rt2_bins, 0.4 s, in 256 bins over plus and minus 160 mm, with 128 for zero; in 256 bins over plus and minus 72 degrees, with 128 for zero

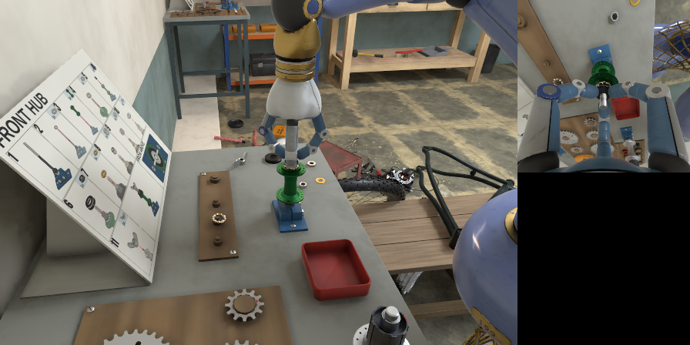R 362 -290 125, 0 0 -100, -52 86 0, 17, tips 0 -17 132, 15 8 133, -13 8 132. Base. Camera 619 215 451, -31 -79 -53, -93 37 -1

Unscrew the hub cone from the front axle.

0 128 128 128 128 128 37 204 128 124 128 132 130 128 124 130 128 128 128 128
